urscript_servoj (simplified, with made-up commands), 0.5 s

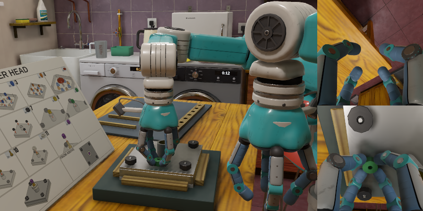R joints 101 23 -76 79 -82 89 57, 468 11 75, 1 0 -100, -94 -33 -1, 19, tips 0 -16 123, 16 0 123, 0 16 123, -15 0 123. L joints 95 85 -71 123 -70 91 -145, 380 303 144, 1 0 -100, -91 41 -1, 38, tips 0 26 123, 26 0 123, 0 -26 123, -26 0 123. Torso joints 333. Base. Camera 606 666 383, -20 -94 -27, -98 21 -1
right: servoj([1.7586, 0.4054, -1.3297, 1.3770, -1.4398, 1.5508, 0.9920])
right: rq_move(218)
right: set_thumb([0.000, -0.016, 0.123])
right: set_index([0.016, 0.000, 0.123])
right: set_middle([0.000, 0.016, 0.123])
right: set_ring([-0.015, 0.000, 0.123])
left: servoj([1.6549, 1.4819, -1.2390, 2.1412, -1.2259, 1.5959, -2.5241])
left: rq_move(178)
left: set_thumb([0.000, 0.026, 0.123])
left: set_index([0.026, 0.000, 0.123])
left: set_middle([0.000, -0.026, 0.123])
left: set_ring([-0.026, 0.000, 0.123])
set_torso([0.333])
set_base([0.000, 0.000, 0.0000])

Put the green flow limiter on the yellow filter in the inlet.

right: servoj([1.7922, 0.4196, -1.3063, 1.3727, -1.4098, 1.5852, 0.9875])
right: rq_move(255)
right: set_thumb([0.000, 0.002, 0.112])
right: set_index([-0.010, 0.000, 0.107])
right: set_middle([0.000, -0.010, 0.106])
right: set_ring([0.011, 0.000, 0.105])
left: rq_move(176)
left: set_middle([0.000, -0.025, 0.123])
left: set_ring([-0.025, 0.000, 0.122])
set_base([0.000, 0.000, -0.0001])
